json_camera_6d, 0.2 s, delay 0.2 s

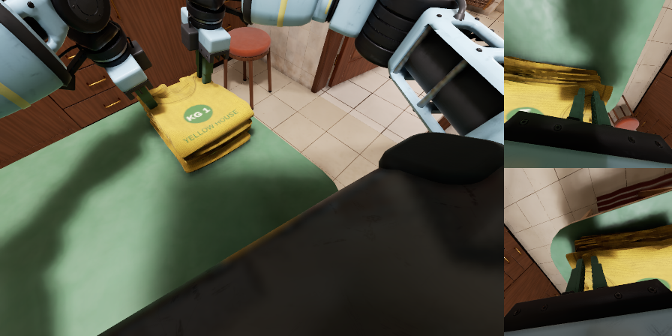R -116 -224 502, -22 48 85, 59 76 -28, 13. L -227 -150 456, 2 32 95, -60 -76 27, 13. Base. Head -30 58. Camera 396, 0 -53 -85
{"right": {"position": [-0.116, -0.224, 0.502], "rotation": [0.775, -0.440, 0.454, 0.592, 0.756, -0.279], "gripper": 0.013}, "left": {"position": [-0.227, -0.150, 0.456], "rotation": [-0.802, 0.571, -0.174, -0.596, -0.756, 0.269], "gripper": 0.013}, "base": [0.000, 0.000, 0.000], "head": [-0.524, 1.011]}

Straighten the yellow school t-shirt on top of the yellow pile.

{"right": {"position": [-0.116, -0.228, 0.498], "rotation": [0.780, -0.430, 0.454, 0.585, 0.759, -0.286], "gripper": 0.028}, "left": {"position": [-0.229, -0.154, 0.451], "rotation": [-0.797, 0.575, -0.182, -0.603, -0.749, 0.274], "gripper": 0.028}, "base": [0.000, 0.000, 0.000], "head": [-0.521, 1.011]}
